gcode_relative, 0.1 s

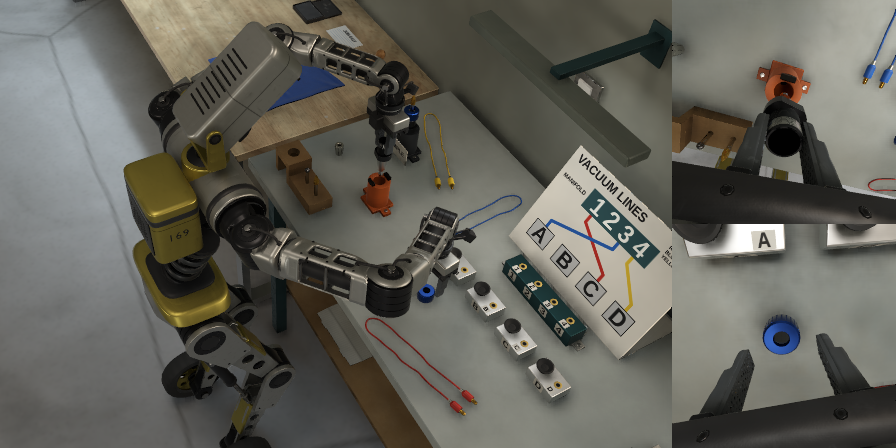R 441 -333 64, -1 0 -100, 13 -99 0, 62. L 503 -10 212, 0 0 -100, 5 -100 0, 30. Base. Camera -363 -1154 1530, 36 55 -75, 86 -50 4

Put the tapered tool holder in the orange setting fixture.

T2 G91 G1 X0.1 Y-0.1 Z-1.8 A0.0 B0.0 C1.0 S0.2
